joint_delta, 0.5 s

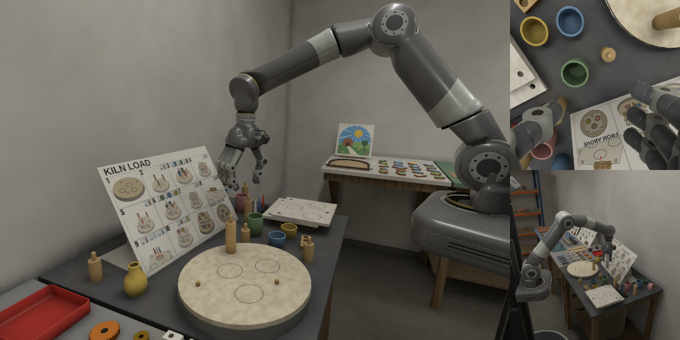R joints -10 33 18 85 -30 74 -71, 621 241 195, 1 3 -100, 18 98 3, 73, tips 0 -49 176, 30 47 178, 0 47 178, -30 47 178. Torso joints 767. Base. Camera 16 852 441, 65 -72 -24, -74 -68 2

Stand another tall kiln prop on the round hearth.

R551563469450495491466501t500500500i500499500m500500500r500499500 B500500500
